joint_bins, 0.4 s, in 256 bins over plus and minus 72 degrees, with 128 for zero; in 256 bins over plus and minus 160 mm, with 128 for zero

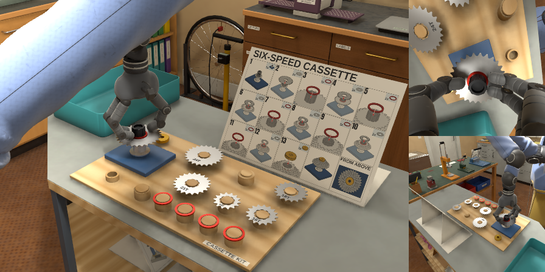R joints -42 137 36 114 -60 23 18, 705 -356 91, 2 2 -100, -67 74 0, 42, tips 0 -34 159, 15 31 160, -15 31 160. Torso joints 573. Base. Camera -315 -760 691, 85 19 -49, 23 -97 1

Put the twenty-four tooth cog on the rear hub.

134 125 124 122 122 134 115 151 128 106 142 128 151 143 128 150 142 128 128 128 128
